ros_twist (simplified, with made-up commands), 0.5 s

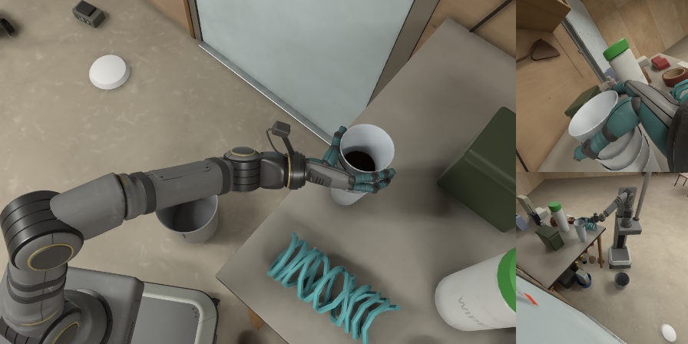R 408 -513 1174, 73 -67 -15, -67 -74 6, 81, tips 13 -18 99, 18 92 103, 3 93 104. Camera 66 -374 1879, 37 5 -93, 15 -99 0

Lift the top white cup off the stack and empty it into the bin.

twist: {linear: {x: 0.000, y: 0.000, z: 0.000}, angular: {x: 0.00, y: 0.00, z: 0.00}}
gripper: {position: 0.081}
thumb: {thumb_x: 0.000, thumb_y: -0.003, thumb_z: -0.001}
index: {index_x: 0.000, index_y: 0.005, index_z: -0.001}
middle: {middle_x: 0.000, middle_y: -0.013, middle_z: 0.001}
